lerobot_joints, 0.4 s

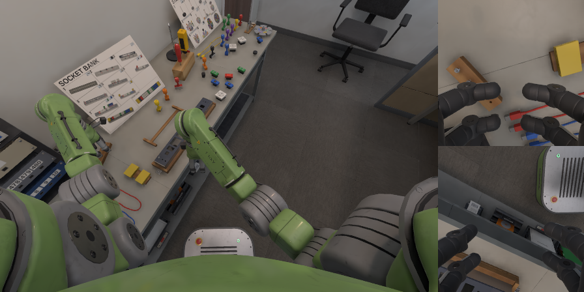R joints -39 -7 58 57 129 137 -13, 421 76 115, 0 0 -100, -100 -1 0, 71, tips 18 -44 147, 18 44 146, -18 44 146, -18 -44 146. L joints 36 5 62 32 44 -124 49, 477 486 118, -1 -2 -100, -74 -67 1, 20, tips 18 18 131, 18 -18 131, -18 -18 131, -18 18 131. Torso joints 750. Base. Camera 99 0 799, 49 -1 -87, -2 -100 0
{"right_j1.pos": -38.8, "right_j2.pos": -7.3, "right_j3.pos": 57.9, "right_j4.pos": 56.9, "right_j5.pos": 128.6, "right_j6.pos": 136.5, "right_j7.pos": -12.9, "right_grip.pos": 57, "right_thumb_x.pos": 18.4, "right_thumb_y.pos": -43.8, "right_thumb_z.pos": 146.7, "right_index_x.pos": 18.4, "right_index_y.pos": 43.7, "right_index_z.pos": 146.3, "right_middle_x.pos": -18.4, "right_middle_y.pos": 43.8, "right_middle_z.pos": 146.3, "right_ring_x.pos": -18.4, "right_ring_y.pos": -43.9, "right_ring_z.pos": 146.4, "left_j1.pos": 36.2, "left_j2.pos": 5.4, "left_j3.pos": 62.1, "left_j4.pos": 31.8, "left_j5.pos": 43.9, "left_j6.pos": -124.2, "left_j7.pos": 49.1, "left_grip.pos": 16, "left_thumb_x.pos": 18.4, "left_thumb_y.pos": 18.0, "left_thumb_z.pos": 131.0, "left_index_x.pos": 18.4, "left_index_y.pos": -18.1, "left_index_z.pos": 130.9, "left_middle_x.pos": -18.4, "left_middle_y.pos": -18.0, "left_middle_z.pos": 130.5, "left_ring_x.pos": -18.4, "left_ring_y.pos": 18.1, "left_ring_z.pos": 130.6, "t1.pos": 749.8, "forward.pos": 0.0, "left.pos": 0.0, "turn_left.pos": 0.0}

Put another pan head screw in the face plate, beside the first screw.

{"right_j1.pos": -38.8, "right_j2.pos": -7.4, "right_j3.pos": 57.9, "right_j4.pos": 57.0, "right_j5.pos": 128.5, "right_j6.pos": 136.6, "right_j7.pos": -13.1, "right_grip.pos": 57, "right_thumb_x.pos": 18.4, "right_thumb_y.pos": -43.7, "right_thumb_z.pos": 146.7, "right_index_x.pos": 18.4, "right_index_y.pos": 44.0, "right_index_z.pos": 146.4, "right_middle_x.pos": -18.4, "right_middle_y.pos": 44.1, "right_middle_z.pos": 146.3, "right_ring_x.pos": -18.4, "right_ring_y.pos": -44.3, "right_ring_z.pos": 146.4, "left_j1.pos": 41.6, "left_j2.pos": 20.6, "left_j3.pos": 44.6, "left_j4.pos": 22.6, "left_j5.pos": 33.4, "left_j6.pos": -105.9, "left_j7.pos": 66.9, "left_grip.pos": 16, "left_thumb_x.pos": 18.4, "left_thumb_y.pos": 17.9, "left_thumb_z.pos": 131.0, "left_index_x.pos": 18.4, "left_index_y.pos": -18.2, "left_index_z.pos": 130.9, "left_middle_x.pos": -18.4, "left_middle_y.pos": -18.1, "left_middle_z.pos": 130.4, "left_ring_x.pos": -18.4, "left_ring_y.pos": 17.6, "left_ring_z.pos": 130.6, "t1.pos": 750.0, "forward.pos": 0.1, "left.pos": -0.2, "turn_left.pos": 0.0}
